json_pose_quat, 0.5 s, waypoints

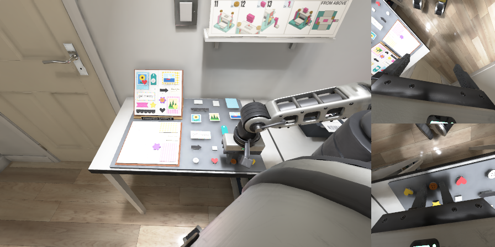R 218 -335 833, 0 0 -100, 60 80 0, 31. L 388 110 1228, 0 0 -100, 0 100 0, 110. Base. Head -35 46. Camera 106 -46 1287, 57 -40 -72, -57 -82 0
{"right": {"position": [0.218, -0.335, 0.833], "rotation": [0.000, 0.315, 0.949, -0.001], "gripper": 0.031}, "left": {"position": [0.388, 0.110, 1.228], "rotation": [0.001, -0.001, 1.000, 0.000], "gripper": 0.110}, "base": [0.000, 0.000, 0.000], "head": [-0.610, 0.805]}

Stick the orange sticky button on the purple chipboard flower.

{"right": {"position": [0.219, -0.334, 0.840], "gripper": 0.014}}
